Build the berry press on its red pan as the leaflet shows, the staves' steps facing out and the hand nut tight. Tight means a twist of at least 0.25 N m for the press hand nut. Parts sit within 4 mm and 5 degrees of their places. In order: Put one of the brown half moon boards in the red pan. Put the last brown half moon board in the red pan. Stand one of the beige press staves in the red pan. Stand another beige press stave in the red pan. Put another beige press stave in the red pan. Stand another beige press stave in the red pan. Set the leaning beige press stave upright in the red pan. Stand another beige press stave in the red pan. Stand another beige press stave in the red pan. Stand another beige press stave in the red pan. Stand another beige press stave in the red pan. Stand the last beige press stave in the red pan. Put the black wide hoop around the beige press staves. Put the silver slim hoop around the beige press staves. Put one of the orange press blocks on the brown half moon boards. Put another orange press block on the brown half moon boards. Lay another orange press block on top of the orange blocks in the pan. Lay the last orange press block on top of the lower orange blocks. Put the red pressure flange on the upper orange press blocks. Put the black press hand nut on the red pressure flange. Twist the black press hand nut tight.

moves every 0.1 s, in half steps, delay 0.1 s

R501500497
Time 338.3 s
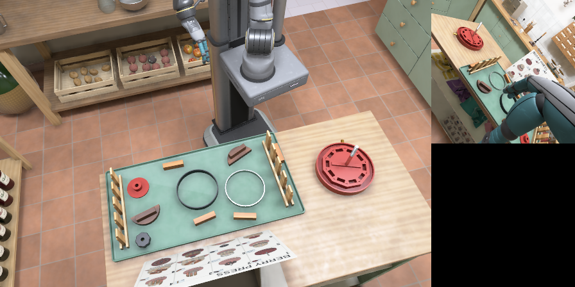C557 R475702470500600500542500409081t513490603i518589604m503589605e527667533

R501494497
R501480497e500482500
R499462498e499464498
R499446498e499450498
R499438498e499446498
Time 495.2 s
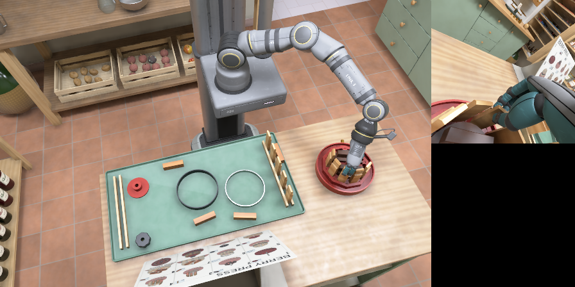C557 R594752378497600496447495415003t510532604i518547605m504549605e561688465

R497502499
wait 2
Rt500507498i500497499m500497499
Rt501500500i500499500m500499500
Rt500499500i500501500m500501500
Rt500499500i500502500m500502500
Rt500499500i500503500m500503500
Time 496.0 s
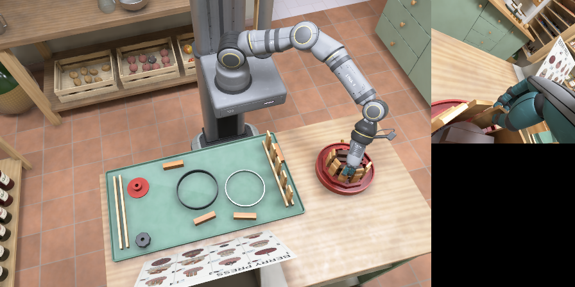C557 R594752378497600496447495415006t510531604i519548606m504550605e561688465

R497496499t500498500m500503500
R497482499t501491500i500508500m500508500
R497462499t502491500m501506500
R495438498500502500500i501506500
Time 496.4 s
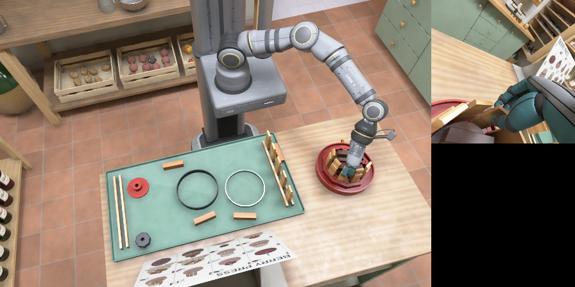C557 R594752378497600496447495415013t510527604i519552605m504554605e561688465

R485422495500506500500
R453426484500516500500
R419442473502528499500t501499500
R389466468502540499500
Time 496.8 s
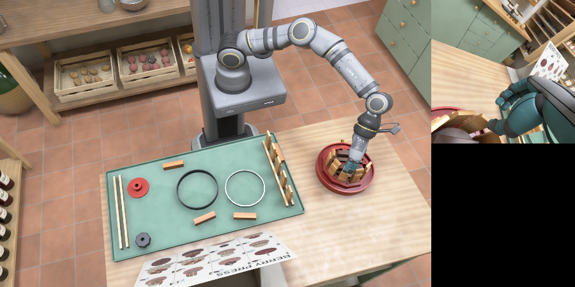C557 R591741377497600496445495417025t512521604i520558605m505558605e559684465

R374486473504546499500
R371498487504548499500
R373502504503548497500
R376504524501548497500
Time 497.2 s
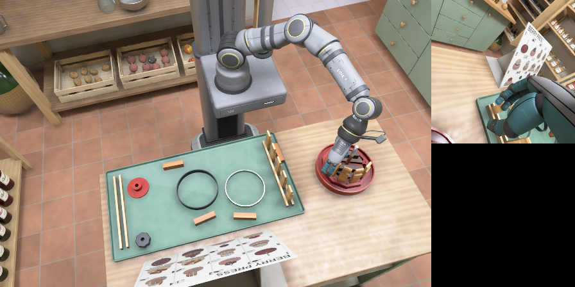C557 R573737372497600498427497432025t513521604i520558605m505558605e556679463

R378504540501548497500e489472528
R384504560501550497500
R391508574501548497500
R408528574502542499500
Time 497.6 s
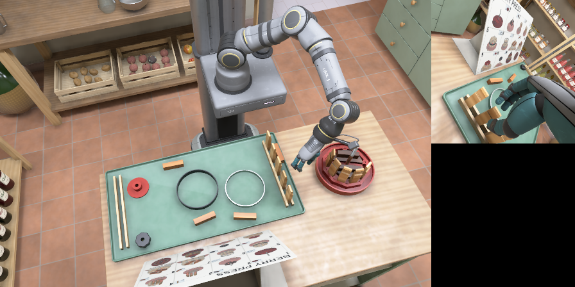C557 R553738378499600499411499454025t513520604i520558605m505558605e553674466

R428550564502532499500
R454570541503520501500
R476574522
R490568506
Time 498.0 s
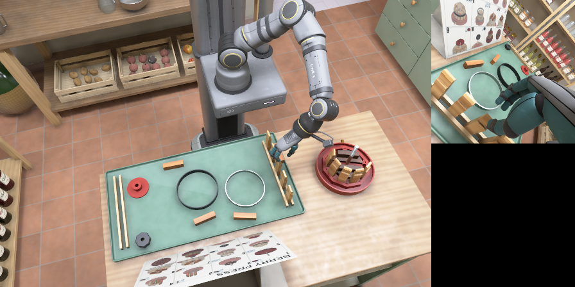C557 R540744389500600500404500473025t513520604i520558605m505558605e553672472

R496556501500502500500
R497538499
hold
R497506499
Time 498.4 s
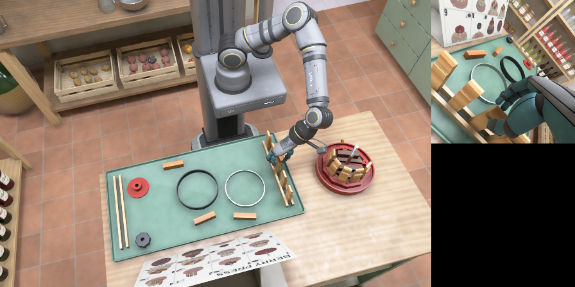C557 R539754390500600500403500475025t513520604i520558605m505558605e555675470

hold
hold
Rt500506500i498497500m498496500
Ri499497500
Rt500506500i499497500m499496500
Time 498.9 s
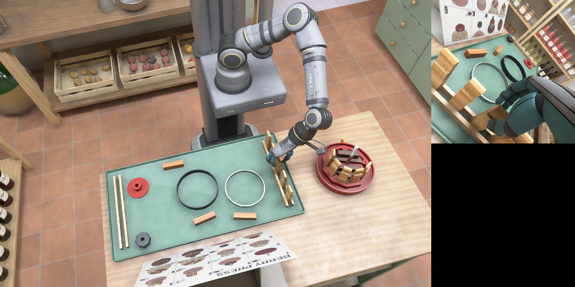C557 R539755390500600500403500475024t513522604i519558606m505557605e555676470

Rt500506500i500497500m500495500
Rt501506499i500497500m500495499
Rt501507499i500497500m500495499
Rt501507499i500496499m500495498
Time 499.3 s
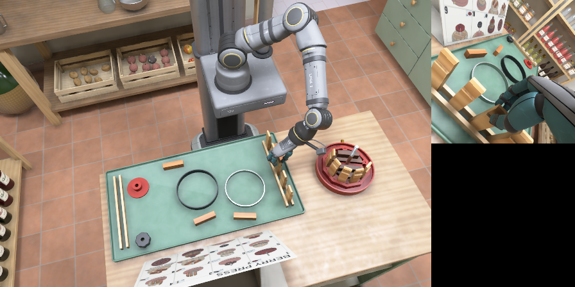C557 R539755390500600500403500475011t513529604i518554606m504551605e555676470

Rt501506500i500496500m500495499
Rt500506499i500496499
Rt500508498i499496500
Rt500511496i499495499m500495498
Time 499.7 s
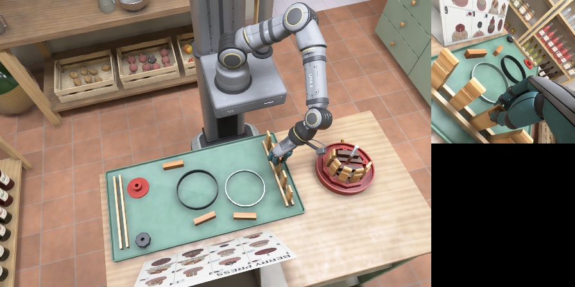C557 R539755390500600500403500475004t513533605i518550606m503549605e555676470

Rt500512496
Rt499512496i499494498
hold
R497494499
R497484499
R497468499
R498452501
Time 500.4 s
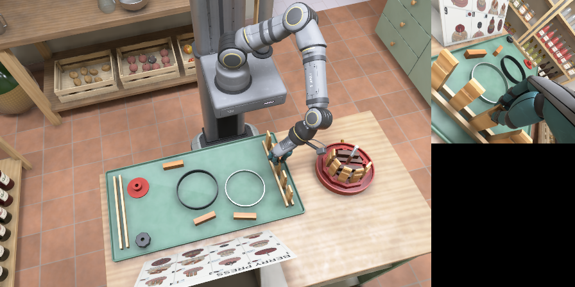C557 R539754390500600500403500475004t513533605i517550606m503549605e555675470

R498446501
R500450500
R497462499
hold
